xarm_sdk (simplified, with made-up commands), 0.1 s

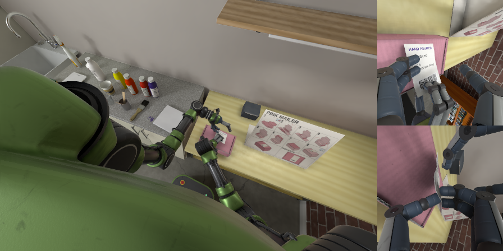R 466 -16 117, 83 -33 -45, 45 -9 89, 0, tips 0 -6 128, 12 7 130, -12 6 130. L 520 -11 152, 1 -67 -74, 2 -74 67, 72, tips 0 45 145, 12 -44 146, -12 -44 147. Base. Camera 91 29 916, 41 21 -89, 44 -90 0
right.set_servo_cartesian([466.1, -15.6, 116.6, 117.0, 4.5, 70.4])
right.set_gripper_position(0)
right.move_thumb(0.0, -6.5, 127.9)
right.move_index(11.5, 6.9, 129.7)
right.move_middle(-11.5, 6.3, 129.9)
left.set_servo_cartesian([520.1, -10.8, 151.7, 138.1, 0.4, 1.1])
left.set_gripper_position(486)
left.move_thumb(0.0, 44.9, 145.5)
left.move_index(11.5, -44.4, 146.5)
left.move_middle(-11.5, -44.2, 146.7)
base.move(0.0, 0.0, 0.0)

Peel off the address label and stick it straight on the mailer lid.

right.set_servo_cartesian([465.5, -14.8, 108.4, 121.0, 5.6, 71.3])
right.move_thumb(0.0, -2.8, 125.0)
right.move_index(11.5, 3.0, 127.7)
right.move_middle(-11.5, 3.0, 127.6)
left.set_servo_cartesian([528.7, -41.4, 152.0, 138.0, 0.2, 1.2])
left.set_gripper_position(484)
left.move_index(11.5, -44.3, 146.7)
left.move_middle(-11.5, -43.9, 146.9)
base.move(0.0, -0.1, 0.0)
